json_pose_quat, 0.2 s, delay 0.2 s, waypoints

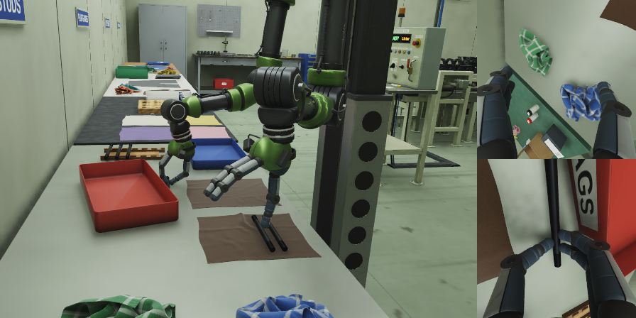R 462 -118 840, 38 0 -93, 93 1 38, 6, tips 0 -13 144, 12 11 146, -12 10 146. L 355 510 1003, 53 20 -82, -77 -28 -57, 126, tips 0 75 145, 12 -74 147, -12 -74 147. Base. Camera 523 1224 1316, -21 -94 -29, -98 21 4
{"right": {"position": [0.462, -0.118, 0.840], "rotation": [0.136, 0.691, 0.697, 0.137], "gripper": 0.006, "thumb": [0.000, -0.013, 0.144], "index": [0.012, 0.011, 0.146], "middle": [-0.012, 0.010, 0.146]}, "left": {"position": [0.355, 0.510, 1.003], "rotation": [0.246, -0.783, 0.546, -0.170], "gripper": 0.126, "thumb": [0.000, 0.075, 0.145], "index": [0.012, -0.074, 0.147], "middle": [-0.012, -0.074, 0.147]}, "base": [0.000, 0.000, 0.000]}

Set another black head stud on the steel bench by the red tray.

{"right": {"position": [0.436, -0.118, 0.838], "rotation": [0.135, 0.694, 0.694, 0.135], "gripper": 0.000, "thumb": [0.000, -0.011, 0.143], "index": [0.012, 0.007, 0.145], "middle": [-0.012, 0.007, 0.145]}, "left": {"position": [0.355, 0.510, 1.004]}}
